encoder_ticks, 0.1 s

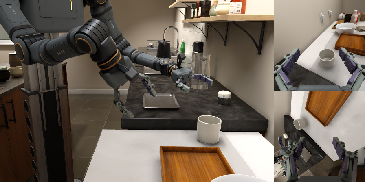R joints 39 -9 65 27 -92 -156, 631 -15 167, 13 57 -81, -21 -78 -58, 78. L joints -7 31 89 104 -14 97, 608 338 144, 95 -23 -19, -26 -96 -14, 106. Torso joints 868. Camera 1072 -448 380, -70 66 -28, 69 73 0
2494,1948,2789,2357,1000,269,78,1973,2406,3066,3232,1888,3151,106,868

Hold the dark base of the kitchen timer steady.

2494,1948,2789,2356,1000,269,78,1910,2455,3087,3387,2098,3106,106,868
